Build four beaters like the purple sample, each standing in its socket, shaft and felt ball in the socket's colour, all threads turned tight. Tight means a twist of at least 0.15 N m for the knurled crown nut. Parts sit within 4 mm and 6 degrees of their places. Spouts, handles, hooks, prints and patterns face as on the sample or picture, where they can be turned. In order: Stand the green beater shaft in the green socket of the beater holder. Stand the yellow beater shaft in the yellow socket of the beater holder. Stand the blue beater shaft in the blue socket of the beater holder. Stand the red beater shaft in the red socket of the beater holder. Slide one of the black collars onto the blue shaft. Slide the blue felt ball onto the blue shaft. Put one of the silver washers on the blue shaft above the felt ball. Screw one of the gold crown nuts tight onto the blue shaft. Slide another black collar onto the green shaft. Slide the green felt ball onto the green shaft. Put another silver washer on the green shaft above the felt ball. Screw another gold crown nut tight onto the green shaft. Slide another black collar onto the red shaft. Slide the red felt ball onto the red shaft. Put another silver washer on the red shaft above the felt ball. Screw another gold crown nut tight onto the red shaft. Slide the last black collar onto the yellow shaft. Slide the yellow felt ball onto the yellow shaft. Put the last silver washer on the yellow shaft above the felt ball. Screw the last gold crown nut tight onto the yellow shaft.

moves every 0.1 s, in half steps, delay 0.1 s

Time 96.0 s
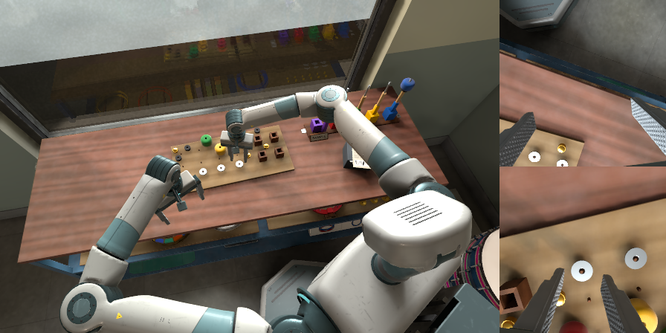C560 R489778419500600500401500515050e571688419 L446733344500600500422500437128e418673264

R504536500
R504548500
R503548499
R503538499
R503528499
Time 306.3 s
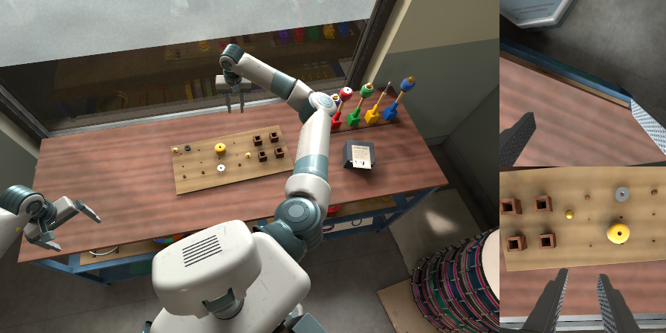C560 R481737452500600500400500498040e552690413 L361733323500600500425500433128e337671242

R361556470502490501500
R363558470502490501500
R366562469502490501500
R367564472501490503500
R369568473499490502500
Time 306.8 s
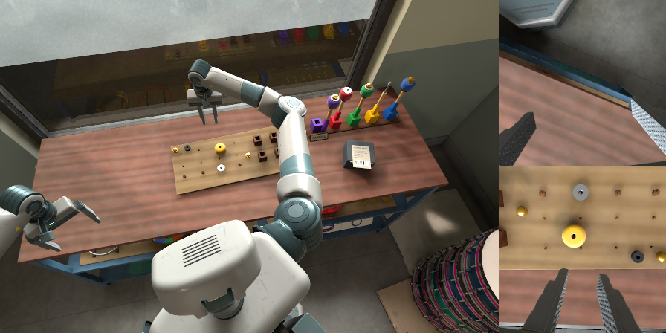C560 R454749447501600500400501491040e529696413 L361733323500600500425500433128e336671242

R371572473501490503500
R373576472502490501500
R375580473502490501500
R381582473502490501500
R391582475502490501500
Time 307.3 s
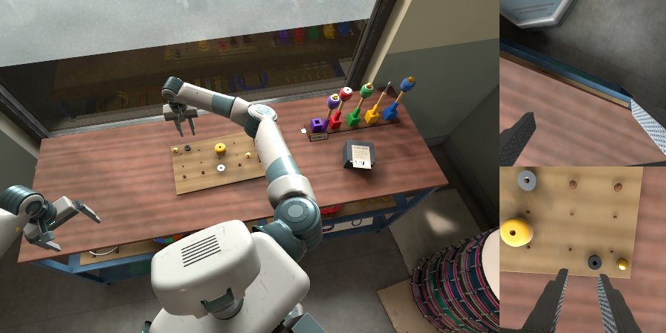C560 R428764442500600499401500484040e504702408 L361733323500600500425500433128e336671242

R413574480502490501500
R437558485502490501500
R464536492
R484516496501496503500
hold
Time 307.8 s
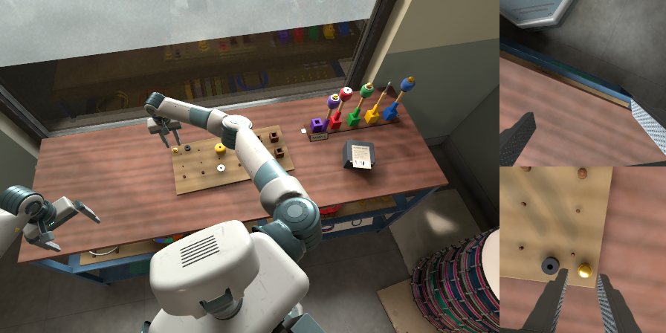C560 R413777439501600500402501478040e490705402 L361733323500600500425500433128e336671242

hold
hold
hold
hold
R503498499
R504498502
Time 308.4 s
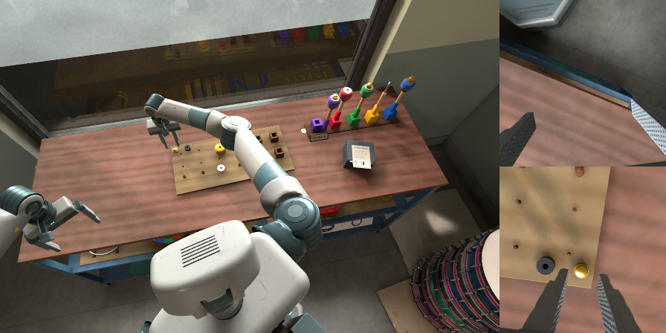C560 R413778439500600500402500478040e490705402 L361733323500600500425500433128e336671242

R506500502
hold
R504498500
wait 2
R501518498
R501540498
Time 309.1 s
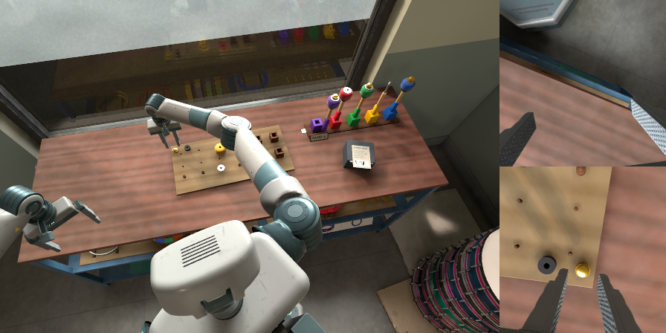C560 R413778439500600500402500478040e490705402 L361733323500600500425500433128e336671242

R501556498
R503554499
R503544499
R503532497
R503520499
